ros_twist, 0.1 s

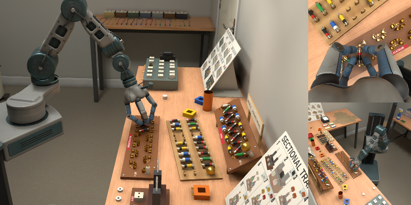R 440 -281 57, 6 -45 -89, -78 53 -32, 30, tips 0 -23 156, 24 0 157, 0 26 157, -26 0 157. Base. Camera -588 -1160 794, 70 57 -44, 63 -77 1

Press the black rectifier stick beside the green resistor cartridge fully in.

twist: {linear: {x: 0.000, y: 0.000, z: 0.000}, angular: {x: 0.00, y: 0.00, z: 0.00}}
gripper: {position: 0.031}
thumb: {thumb_x: 0.000, thumb_y: 0.000, thumb_z: 0.000}
index: {index_x: 0.000, index_y: 0.000, index_z: 0.000}
middle: {middle_x: 0.000, middle_y: 0.000, middle_z: 0.000}
ring: {ring_x: 0.000, ring_y: 0.000, ring_z: 0.000}
cmd_vel: {linear: {x: 0.000, y: 0.000}, angular: {z: 0.00}}
